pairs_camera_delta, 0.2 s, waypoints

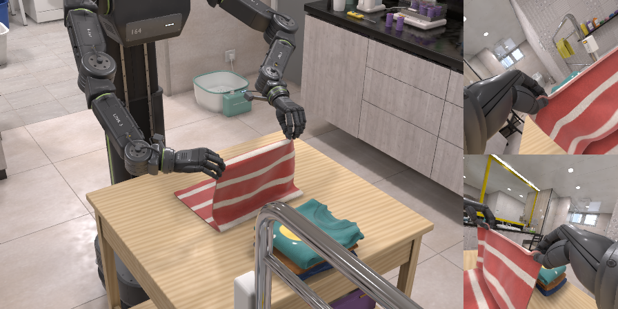R -34 32 1488, 72 40 57, 69 -36 -62, 0, tips 13 36 103, 18 47 106, 4 49 104, -10 43 103, -24 45 92. L 159 -52 1625, 12 99 -6, -42 10 90, 0, tips 15 -37 103, 18 -48 105, 4 -48 105, -11 -42 102, -23 -45 92. Base. Camera 1776, -1 -87 -50

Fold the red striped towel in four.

R: position x=-10 y=+5 z=+18 rotation rx=-1.5 ry=+0.7 rz=-1.2 thumb thumb_x=+2 thumb_y=+16 thumb_z=-7 index index_x=-2 index_y=-12 index_z=-4 middle middle_x=+0 middle_y=-4 middle_z=-1 ring ring_x=+0 ring_y=+0 ring_z=+0 little little_x=+0 little_y=+1 little_z=+0 | L: position x=-8 y=+7 z=+18 rotation rx=-1.5 ry=+0.7 rz=-1.2 thumb thumb_x=+0 thumb_y=-15 thumb_z=-7 index index_x=-1 index_y=+10 index_z=-4 middle middle_x=+0 middle_y=+4 middle_z=-2 ring ring_x=+0 ring_y=+0 ring_z=+0 | base forward=+0 left=+0 turn_left=+0.0
